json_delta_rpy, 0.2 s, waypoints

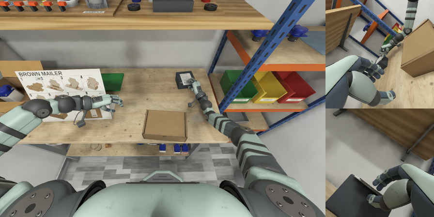R 715 -179 975, 81 39 -45, 46 6 88, 18, tips 13 24 104, 20 55 105, 5 54 105, -8 34 56. L 450 229 1066, 20 -37 -91, -41 81 -42, 38, tips 13 -14 104, 18 -65 106, 3 -65 106, -10 -66 102. Base. Head 0 56. Camera 126 1 1544, 56 0 -83, 0 -100 0

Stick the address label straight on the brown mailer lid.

{"right": {"position": {"x": 0.0, "y": -0.1, "z": 0.0}, "grip": 0.13, "thumb": {"thumb_x": 0.0, "thumb_y": 3.0, "thumb_z": 0.0}, "index": {"index_x": 0.0, "index_y": -4.0, "index_z": 0.0}, "middle": {"middle_x": 0.0, "middle_y": -5.0, "middle_z": 0.0}, "ring": {"ring_x": 0.0, "ring_y": 0.0, "ring_z": 0.3}}, "left": {"position": {"x": -0.1, "y": -0.1, "z": 0.1}, "thumb": {"thumb_x": 0.1, "thumb_y": 0.3, "thumb_z": 0.0}, "index": {"index_x": 0.0, "index_y": 0.1, "index_z": 0.0}, "middle": {"middle_x": 0.0, "middle_y": -0.2, "middle_z": 0.0}, "ring": {"ring_x": 0.0, "ring_y": -0.4, "ring_z": 0.0}}, "base": {"forward": 0.2, "left": 0.0, "turn_left": 0.0}}
